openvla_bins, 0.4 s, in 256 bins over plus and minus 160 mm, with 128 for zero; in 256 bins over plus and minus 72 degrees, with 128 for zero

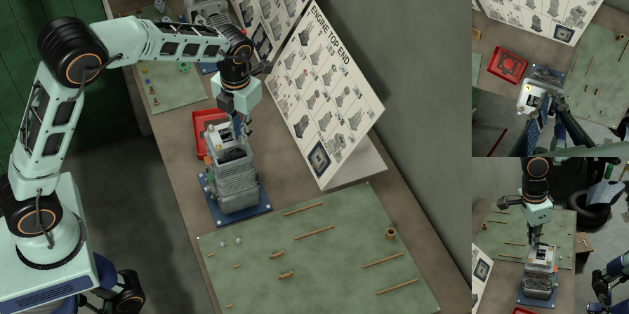R 12 -54 1558, 7 60 80, 79 46 -41, 12. Base. Camera 1469, -7 -60 -80

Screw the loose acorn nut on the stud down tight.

128 128 128 135 182 202 0 128 128 128
